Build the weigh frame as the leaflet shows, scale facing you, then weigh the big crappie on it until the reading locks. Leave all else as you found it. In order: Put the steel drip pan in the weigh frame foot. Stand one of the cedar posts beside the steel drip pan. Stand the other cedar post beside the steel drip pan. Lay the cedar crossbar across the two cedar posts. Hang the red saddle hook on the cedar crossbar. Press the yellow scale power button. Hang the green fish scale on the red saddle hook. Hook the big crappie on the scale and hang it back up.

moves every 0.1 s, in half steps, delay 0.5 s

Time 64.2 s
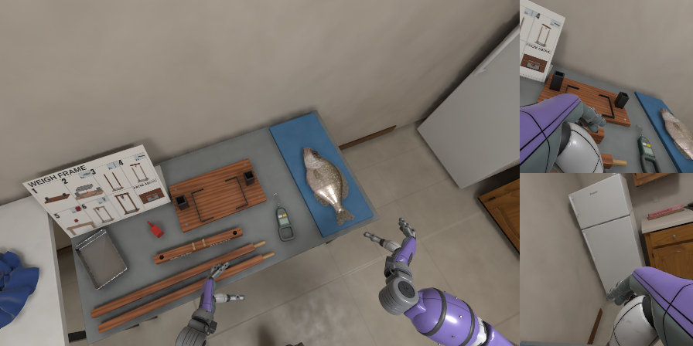C566 R601713300475562575594497534096t515488623i521606624m504606625r487607622e652693216 L486754264576554536548491413096t515512623i521394624m504394625r487393622e448771165

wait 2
Li501500500r500511501
Li502500500m501500500r500542494
Li502500500m502500500r502563467
Lr503549448
Lr502521457
Lr501502478
Lr500500492
hold
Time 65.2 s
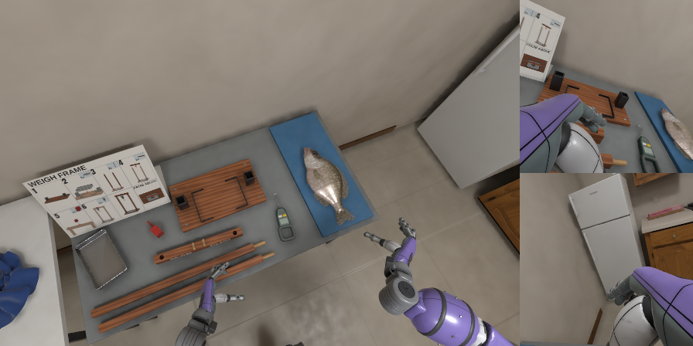C566 R601713300475562575594497534096t515488623i521606624m504606625r487607622e652693216 L486755264576554536548490413096t515512623i523395624m505394625r487425619e448771165

B503498498
B512494494
B523487488
B535480482
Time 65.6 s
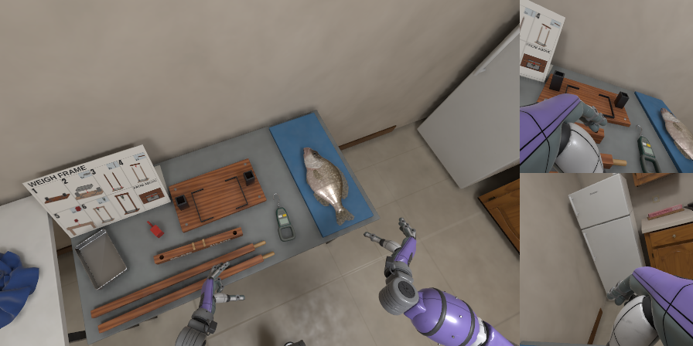C566 R601713300475562575594497534096t515488623i521606624m504606625r487607622e652693216 L486755264576554536548490413096t515512623i523394624m506394625r490460568e448771165

B544474477
B552470474
B556468471
B558467470
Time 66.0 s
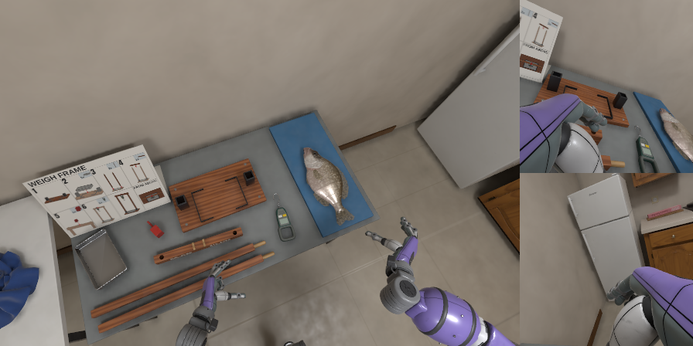C566 R603713301476562575595497533096t515488623i521606624m504606625r487607622e653693218 L487754267576554536547491412096t515512623i523394624m506394625r490460566e448771168

B556467471
B553469473
B547473475
B538479480
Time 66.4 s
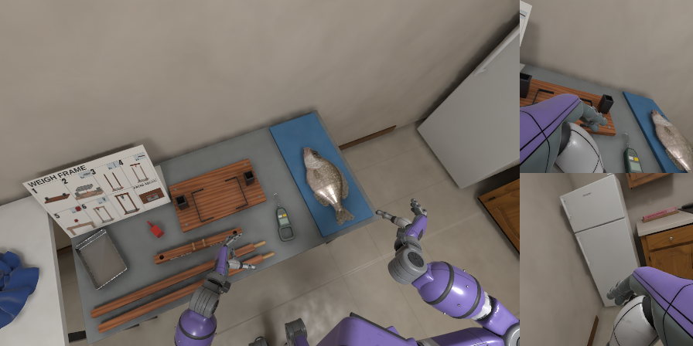C566 R615713319481562576596497526096t515488623i521606624m504606625r487607622e658693230 L498754293578554530542491410096t515512623i523394624m506394625r490460566e451771192

B527485485
B515491492
hold
hold
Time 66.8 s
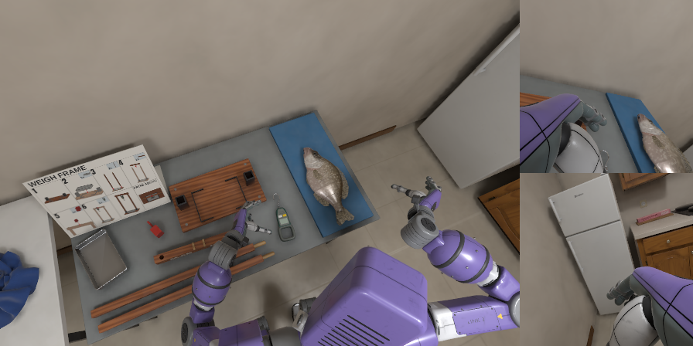C566 R632713339487562577598497518096t515488623i521606624m504606625r487607622e667693246 L512755322581554524534490406096t515512623i523394624m506394625r490460566e458771226

hold
hold
hold
hold
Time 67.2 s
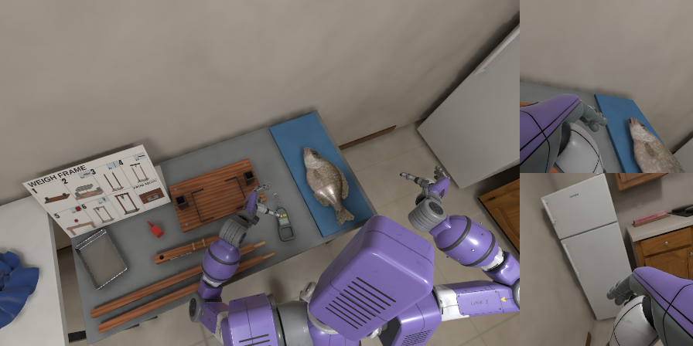C566 R640714347490562578599497515096t515488623i521606624m504606625r487607622e673693255 L520755335581554521530490405096t515512623i523394624m506394625r490460566e462771244

hold
L462510501493490504500t500498501i500505501m500502500
L423522503483480507500t500493501i500511501m500508500
L394530501481472511500t500489501i500514501m500512500
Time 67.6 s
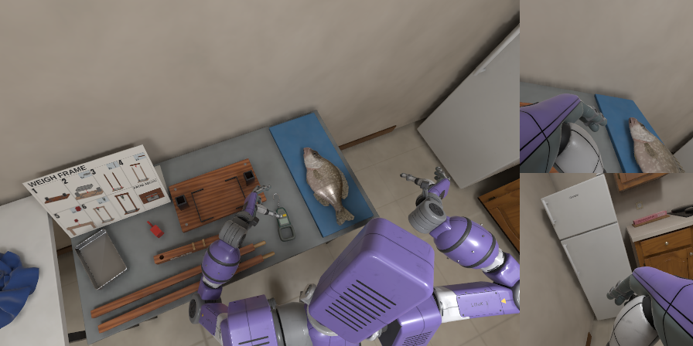C566 R639713346490562578599497515096t515488623i521606624m504606625r487607622e673693254 L519755334581554521531490405096t515512623i523394624m506394625r490460566e463771244

L386532499480466514500t500488501i501512500m500512500
L381532495479462516500t500488500i501511500m500512500
L382528492479460516500t500488500i500511500m500512500
L377530488480458518500t500488500i500511500m500512500
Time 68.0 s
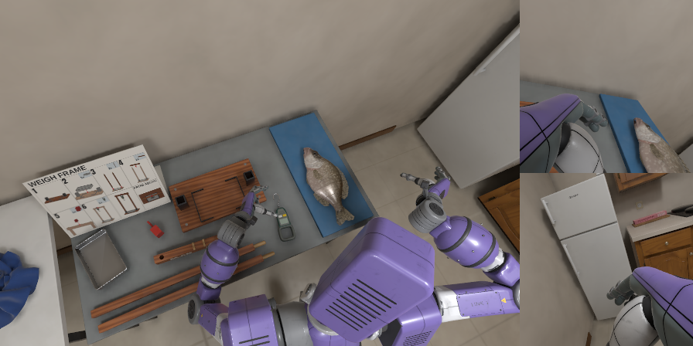C566 R639713346490562578599497515096t515488623i521606624m504606625r487607622e673693255 L515756334579556523535488407096t515511623i523398625m506395625r490460566e462770243

L378530485482456520500t500488500i500512500m500512500
L382526480484456521500t500490500i500512500m500512500
L380524477484454521500t500490500i500506500m500512500
L381524474484454521500t500490500i500505500m500505500
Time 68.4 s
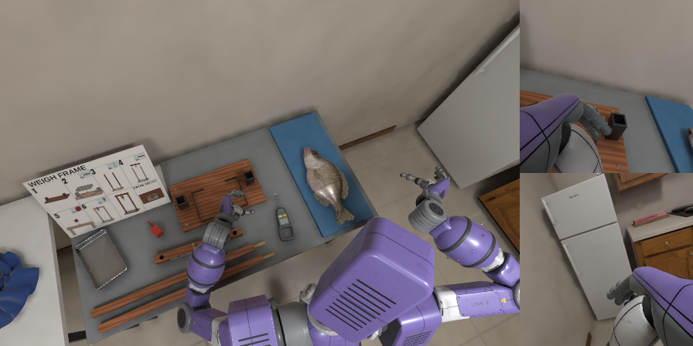C566 R639713346490562578599497515096t515488623i521606624m504606625r487607622e673693255 L491763334567567531557480420068t515496625i524415626m506411625r490460566e455766238

L384524472483454522500t500497500m500504500
L385522469484454521500t500496500e482482492
L383520466484452521500t500496499i499503499m500504499e481482495
L381520462483452519500t500498500i500500499m501501500e485484497
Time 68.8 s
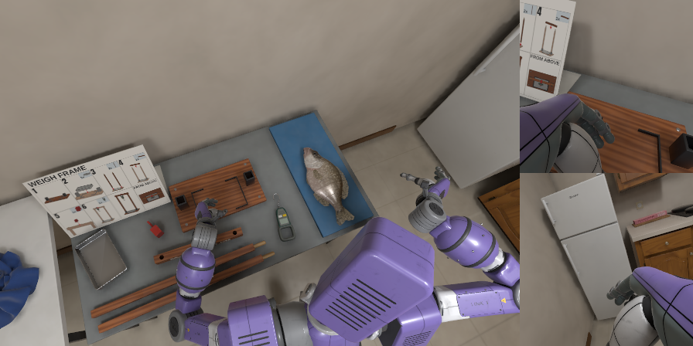C566 R639713346490562578599497515096t515488623i521606624m504606625r487607622e673693255 L466769331546579540581481444038t515482625i524430626m506427625r490460566e450763233

L386518462485452518500e489486504
L387518461485452518500i500499500m500499500e488486507
L385518458483450519500e488486511
L386518455485452518500e488486516
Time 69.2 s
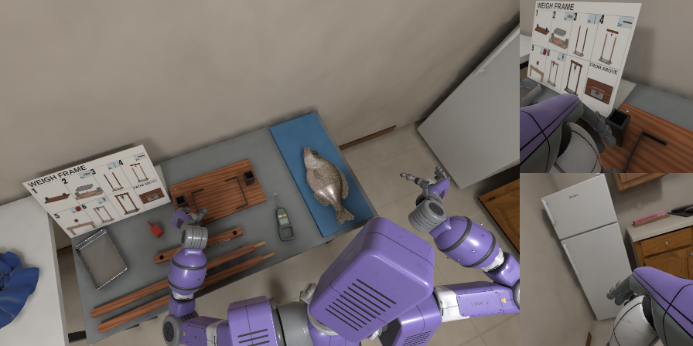C566 R639713346490562578599497515096t515488623i521606624m504606625r487607622e673693255 L444773326525587542595487471028t515475625i524433626m506432625r490460566e446760230

L385516453485452518500
L388516454486452515500
L388516454486454515500
L396516456487458514500
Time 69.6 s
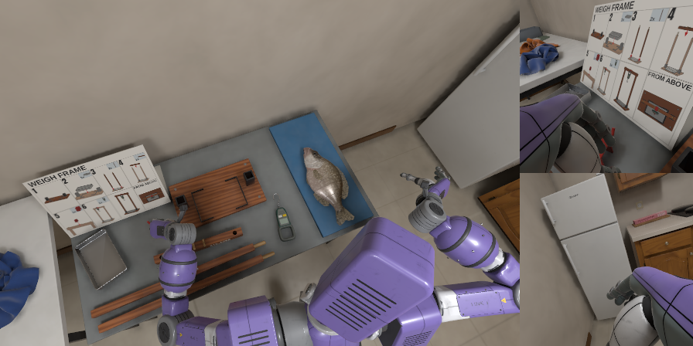C566 R639713346490562578599497515096t515488623i521606624m504606625r487607622e673693255 L416778317497594535600500509025t515473625i524433625m506433625r490460566e443757230

L404514458487462514500e491480536
L415510461491466512500
L426508464493472511500
L458506480495484507500
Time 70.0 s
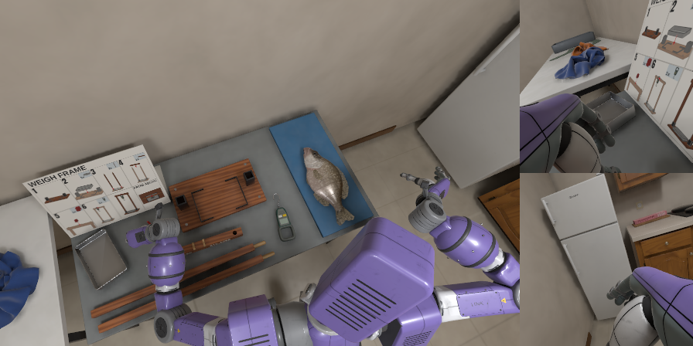C566 R639713346490562578599497515096t515488623i521606624m504606625r487607622e673693255 L392781307477595521590513541025t515474625i523433625m506433625r490460566e441754234

L487502494
hold
hold
L495530503t500496500i500501501m500502501
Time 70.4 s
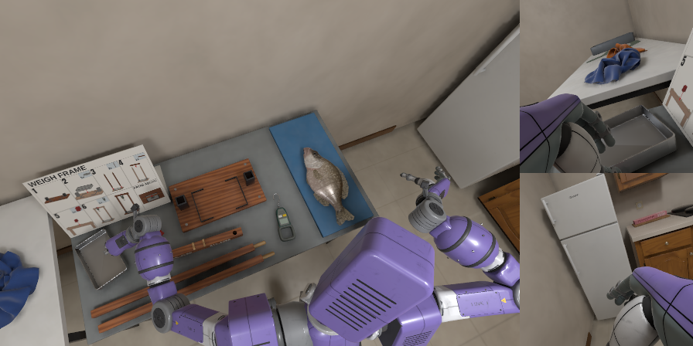C566 R639713346490562578599497515096t515488623i521606624m504606625r487607622e673693255 L372783298466594506575524562025t515474625i523433625m506433625r490460566e439750241

L490558503t500494500i500503501m500504501
L492568502500502500500i500504500m500505500
L495556503t500496499m500503499
L495548503t501489497i500506499m500506498r500499498
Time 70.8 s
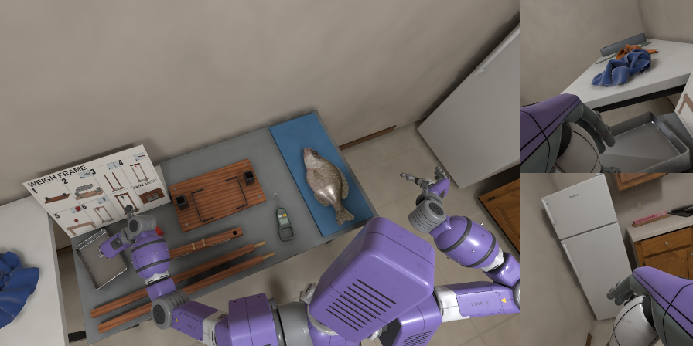C566 R639713346490562578599497515096t515488623i521606624m504606625r487607622e673693255 L369784296463593502571527565025t515474625i523433625m506433625r490460566e439749244

L496542505t500498499i500501499m500501499r500499500
L498524504t500494498i500503499m500503499r500500499
L499508503t499505502i500499501m500499501r500500501
Lm500499501
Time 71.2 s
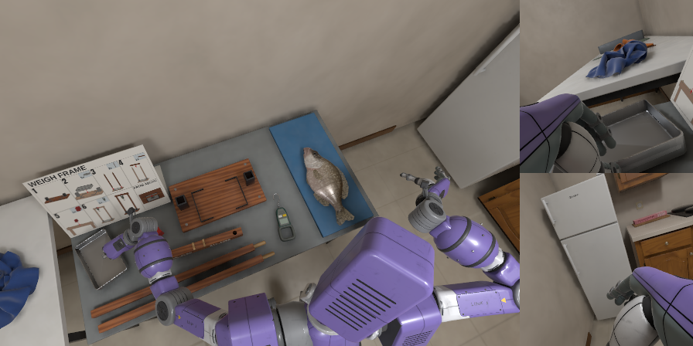C566 R639713346490562578599497515096t515488623i521606624m504606625r487607622e673693255 L367794296463593503572527564016t515468625i523437626m506437626r490460566e441751246

Lr500500501
Lt501492499i497507499m498500500
Lt505472489i497512497m498501500
Li498510497
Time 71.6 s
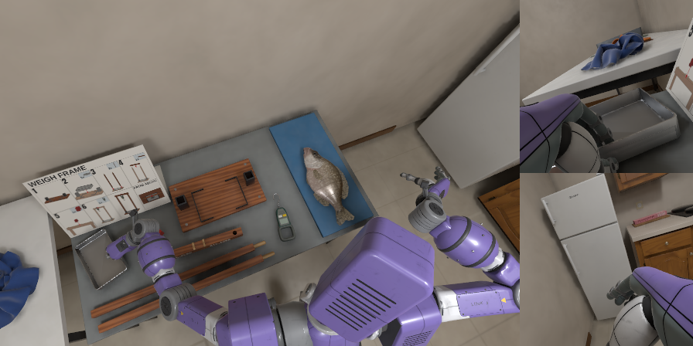C566 R639713346490562578599497515096t515488623i521606624m504606625r487607622e673693255 L366801297463593503572527564007t516462623i523440624m506441624r490459565e443753249

Lt506473485i499509497
L500500500t507468477i499516493
Lt507467475m500503500
Lt506469475m500506499
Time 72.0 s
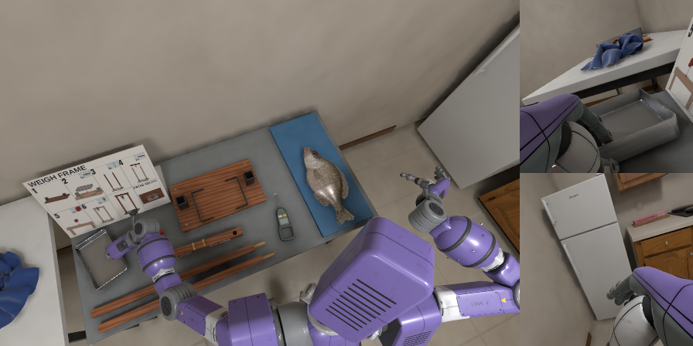C566 R639713346490562578599497515096t515488623i521606624m504606625r487607622e673693255 L366801297463593503572527564005t516461624i522443625m505440625r490460566e443753249

Lt505472478m500510497
Li498522492m500513495
hold
hold
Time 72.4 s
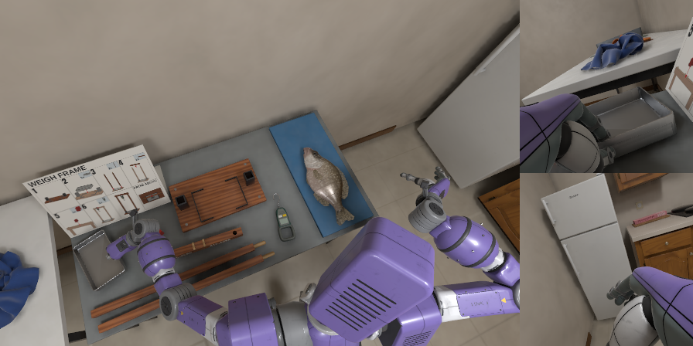C566 R639713346490562578599497515096t515488623i521606624m504606625r487607622e673693255 L366801297463593503572527564000t519448618i522438627m504437626r490460566e444753249

hold
hold
hold
L499500498
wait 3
L508472507496498509500
L519444512490498519500
L536438518492504530500
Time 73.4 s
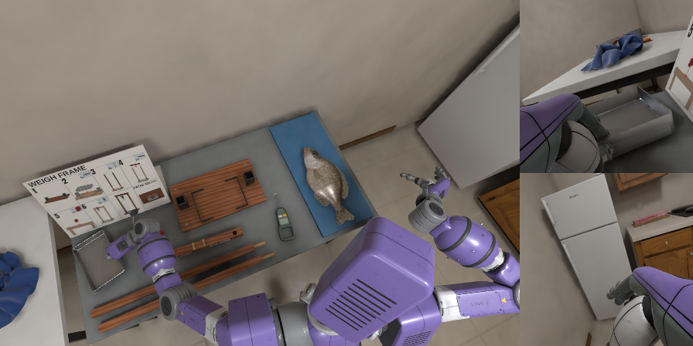C566 R639713346490562578599497515096t515488623i521606624m504606625r487607622e673693255 L366801297463593502572527564000t518446617i521437627m503436627r490460566e444753249

L555448519496512537500e501514462
L573462518500522539500
L582468515502528540500m501510496
L589474513505532536500
L594474515506536534500m501511496
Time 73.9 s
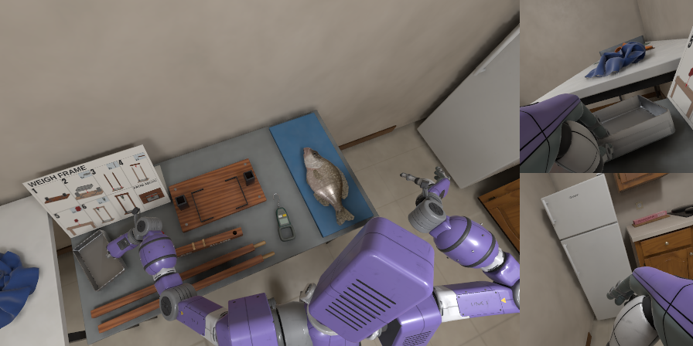C566 R639713346490562578599497515096t515488623i521606624m504606625r487607622e673693255 L368796298457590499570534563000t519446617i520436627m503438626r490460566e444753249

L599474515507538528500e497502446
L602474517505540525500e494496453
L608476519504544519500e495494459
L611476521502546515500e496492465
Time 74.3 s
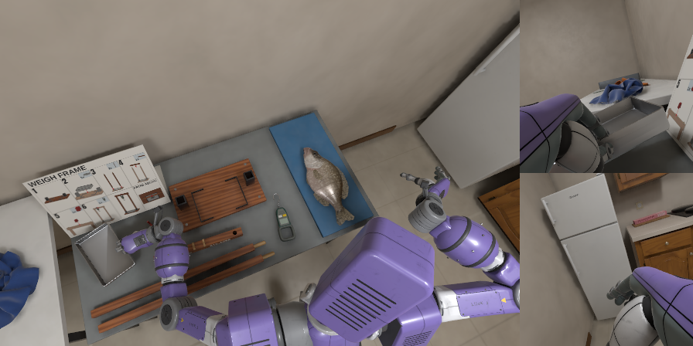C566 R639713346490562578599497515096t515488623i521606624m504606625r487607622e673693255 L380786302435576506566552554000t519446617i520436627m503440626r490460566e444757239

L612478525497548511500e494490473
L610480531491548508500e493490483
L603482535486546504500e492490493
L597484536483544503500e492492502
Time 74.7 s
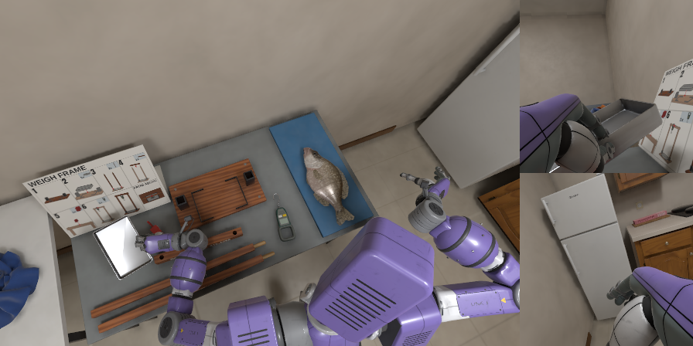C566 R639713346490562578599497515096t515488623i521606624m504606625r487607622e673693255 L400781305426561528567563539000t520446617i520436627m504442626r490460566e444758228

L590486540478544501500e491490508
L582488542473544502500e490490515
L573492543473542502500e489490518
L569496543473542502500m500504498e490490522
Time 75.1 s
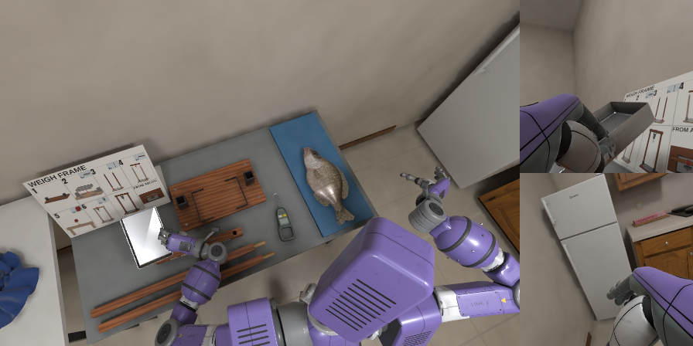C566 R639713346490562578599497515096t515488623i521606624m504606625r487607622e673693255 L423776311435557551572568515000t522446617i520435627m504444625r490460566e443756222

L562498543470540501500t498476481m500502499e488486523
L558500540469540499500t497477482e486482527
L553502536470540496500t496478483
L552506530471540494500t496479484i501523492m501500500
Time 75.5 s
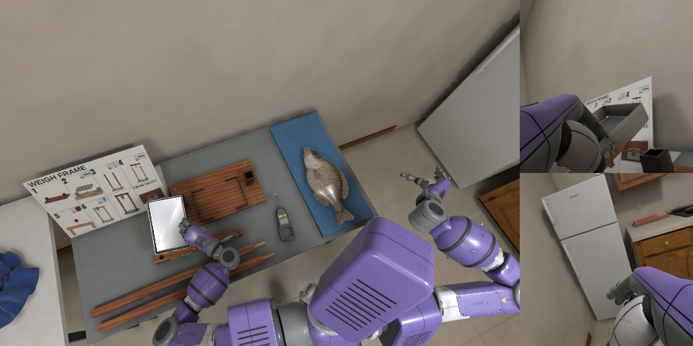C566 R639713346490562578599497515096t515488623i521606624m504606625r487607622e673693255 L442774319451565559571568484000t525444616i519435627m504446624r490460566e442755224

L546508524473538490500
L542510517475536485500
L535510512476534479500
L529512506477528476500
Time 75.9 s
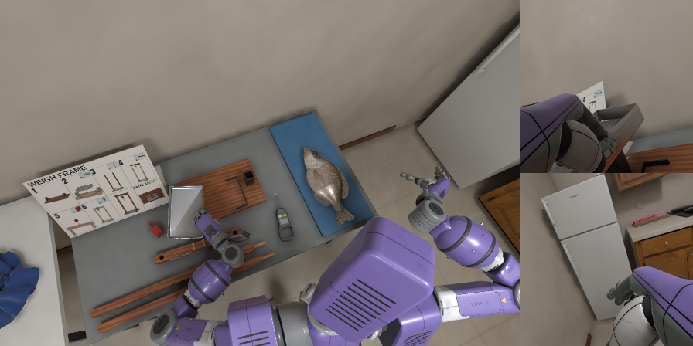C566 R639713346490562578599497515096t515488623i521606624m504606625r487607622e673693255 L455774326466575557564563455000t527443615i519435627m504448624r490460566e440752229

L520522502482520480500
L513528499489512485500
L506522499495506491500
hold
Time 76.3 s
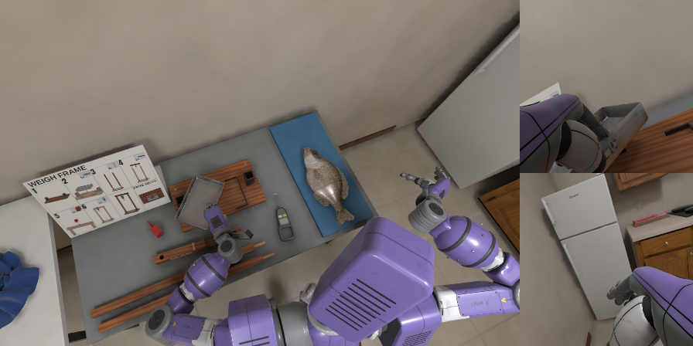C566 R639713346490562578599497515096t515488623i521606624m504606625r487607622e673693255 L467777332487588546550545426000t527443615i520435627m505446624r490460566e437748232

hold
L500498500
hold
L500498500503510501500
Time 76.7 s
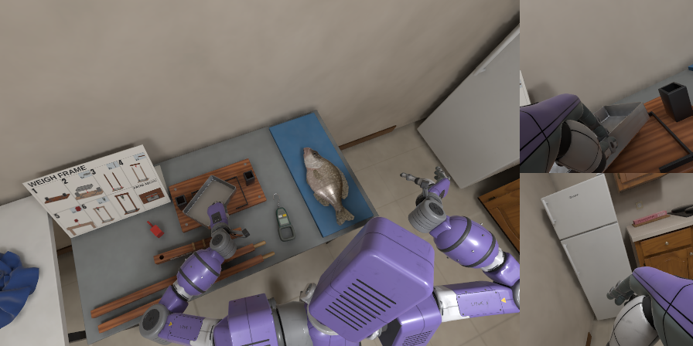C566 R639713346490562578599497515096t515488623i521606624m504606625r487607622e673693255 L472782332506594534543528414000t527443615i520435627m505446624r490460566e434744233

L497498499504520502500
L494498501504524502500
L494500501504526502500
L497498502504526502500
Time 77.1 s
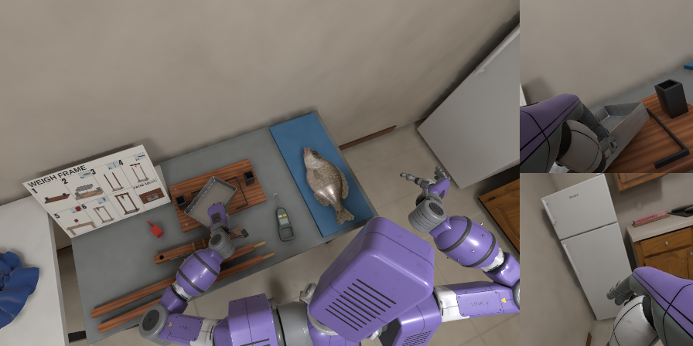C566 R639713346490562578599497515096t515488623i521606624m504606625r487607622e673693255 L473783332508594533542527413000t527443615i520435627m505446624r490460566e434744233

L497498502504526502500
L497498502504526502500
L497498502504526502500
L495498503504526502500
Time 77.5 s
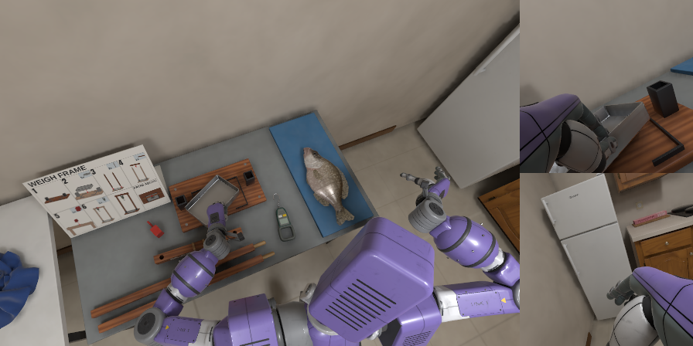C566 R639713346490562578599497515096t515488623i521606624m504606625r487607622e673693255 L472783332512593533531529409000t527443615i520435627m505446625r490460566e432741231

L497498502505526501500
L494500501505526501500
L497500502504526502500
L495498503503526501500
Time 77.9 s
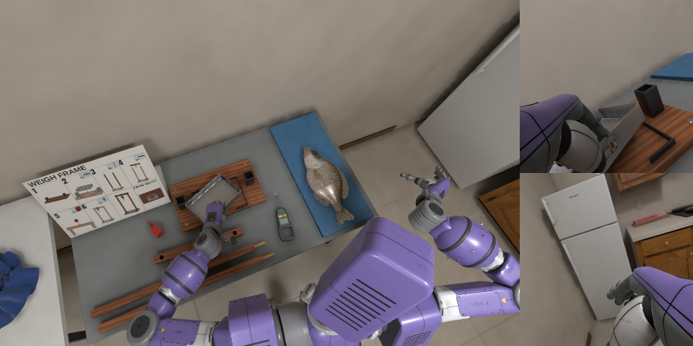C566 R639713346490562578599497515096t515488623i521606624m504606625r487607622e673693255 L472783332517593533513531406000t528443615i520435627m505447624r490460566e429735229

L497498502503524501500
L495498503503514501500
hold
L500498500
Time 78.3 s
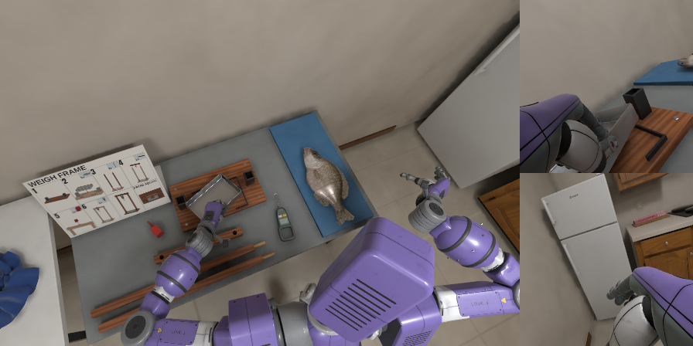C566 R639713346490562578599497515096t515488623i521606624m504606625r487607622e673693255 L471783333522592532495534406000t528442615i520436627m505448624r490460566e427730229

L499498498501502502500
hold
hold
L501502502500508500500
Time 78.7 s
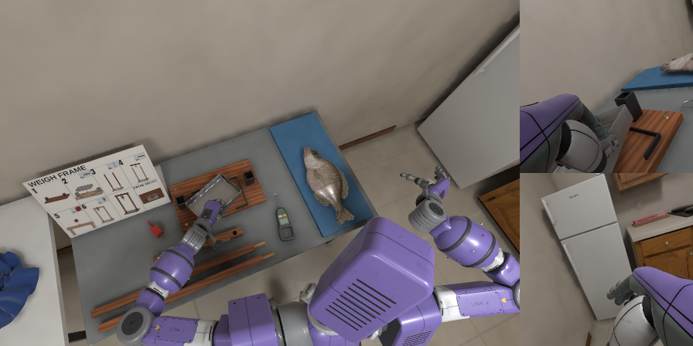C566 R639713346490562578599497515096t515488623i521606624m504606625r487607622e673693255 L471783333525592530483535408000t529442614i520436627m505448624r490460566e426725231

L500502504499516498500
L497500506502520499500
L494500506502518499500
L496502505500518500500
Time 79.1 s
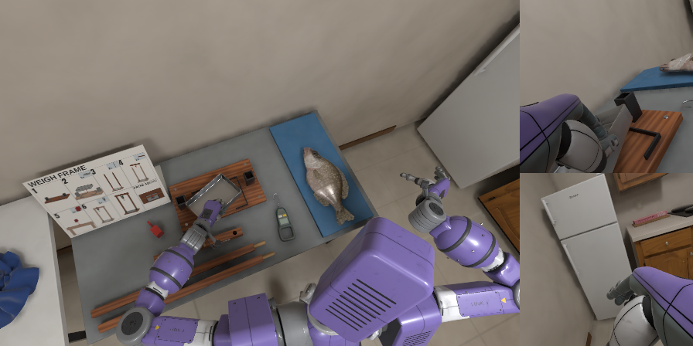C566 R639713346490562578599497515096t515488623i521606624m504606625r487607622e673693255 L471783333525592530482535408000t530442614i520436627m505448624r490460566e426724231

L497500506502520499500
L499500505502524499500
L497502506501526497500
L498502508501526497500e508522518
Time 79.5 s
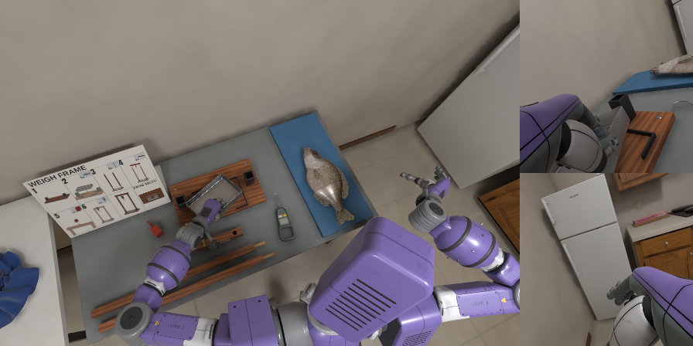C566 R639713346490562578599497515096t515488623i521606624m504606625r487607622e673693255 L471783334529592527473535410000t530441614i520437626m505448624r490460566e425721234

L498502508501526497500
L500502507501526497500
L500504504501522497500
hold
